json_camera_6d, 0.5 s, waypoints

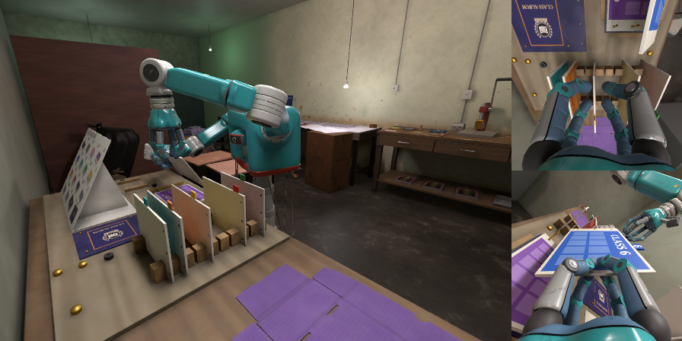R -336 -38 963, 64 22 -73, -75 1 -66, 4, tips 0 -7 122, 7 0 123, 0 10 123, -10 0 123. L -246 -45 693, 2 95 31, 7 -31 95, 24, tips 0 19 123, 19 0 123, 0 -19 123, -19 0 123. Base. Camera 410, -1 -95 -30
{"right": {"position": [-0.336, -0.038, 0.963], "rotation": [0.138, -0.975, -0.173, -0.752, 0.011, -0.659], "gripper": 0.004, "thumb": [0.000, -0.007, 0.122], "index": [0.007, 0.000, 0.123], "middle": [0.000, 0.010, 0.123], "ring": [-0.010, 0.000, 0.123]}, "left": {"position": [-0.246, -0.045, 0.693], "rotation": [-0.997, -0.008, 0.076, 0.075, -0.309, 0.948], "gripper": 0.024, "thumb": [0.000, 0.019, 0.123], "index": [0.019, 0.000, 0.123], "middle": [0.000, -0.019, 0.123], "ring": [-0.019, 0.000, 0.123]}, "base": [0.000, 0.000, 0.000]}

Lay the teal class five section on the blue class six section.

{"right": {"position": [-0.347, -0.006, 0.991], "rotation": [-0.362, -0.736, -0.573, -0.681, 0.628, -0.377], "gripper": 0.000, "thumb": [0.000, 0.017, 0.104], "index": [-0.025, 0.000, 0.093], "middle": [0.000, -0.024, 0.094], "ring": [0.023, 0.000, 0.095]}, "left": {"position": [-0.253, 0.011, 0.585], "rotation": [-0.997, -0.016, 0.073, 0.074, -0.303, 0.950], "gripper": 0.025, "thumb": [0.000, 0.019, 0.122], "index": [0.019, 0.000, 0.123], "middle": [0.000, -0.020, 0.123], "ring": [-0.019, 0.000, 0.123]}, "base": [0.000, 0.000, 0.000]}
